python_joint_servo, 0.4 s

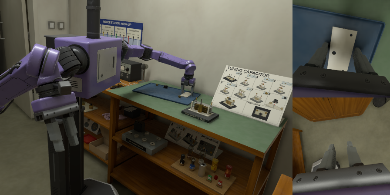R joints -49 47 -100 130 32 123 -29, 303 -551 200, 39 -14 -91, -33 -95 1, 31. L joints 67 80 99 65 58 85 40, 457 679 20, 4 17 -98, 98 -21 0, 65. Torso joints 754. Base. Camera 622 -971 511, -27 91 -32, 95 31 9
right.servo_j([-0.861, 0.821, -1.744, 2.272, 0.555, 2.148, -0.511])
right.gripper.move(0.031)
left.servo_j([1.169, 1.397, 1.736, 1.130, 1.015, 1.489, 0.696])
left.gripper.move(0.065)
torso.move(0.754)
base.move(0.000, 0.000, 0.000)

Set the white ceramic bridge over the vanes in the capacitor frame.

left.servo_j([1.169, 1.395, 1.735, 1.128, 1.014, 1.490, 0.695])
left.gripper.move(0.045)
